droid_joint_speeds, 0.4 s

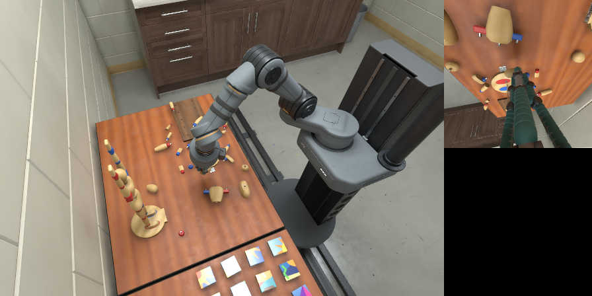R joints 47 -57 35 105 -33 50 -113, 538 -115 83, 2 -23 -97, 83 55 -11, 13. Torso joints 692. Base. Camera 668 411 920, -23 -56 -79, -93 37 0

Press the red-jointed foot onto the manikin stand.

[0.44, -0.12, -0.09, 0.29, 0.00, -0.28, 0.01, 0.99, -0.003, 0.000, 0.000, 0.000]
